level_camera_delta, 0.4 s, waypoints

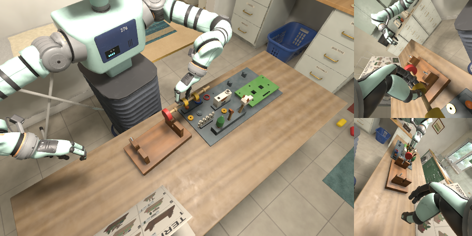R -315 512 198, 0 100 1, 99 -1 10, 32, tips 13 17 105, 20 62 105, 5 62 106. L 18 529 423, 6 100 -6, 78 -1 63, 11, tips 13 -27 105, 19 -50 106, 5 -51 105. Base. Camera 699, -1 84 54, 100 1 0

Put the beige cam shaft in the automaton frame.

R500500500500500500501t500499500i501500500 L393509399505497505489t502479492i498512495m500508496 B500500500
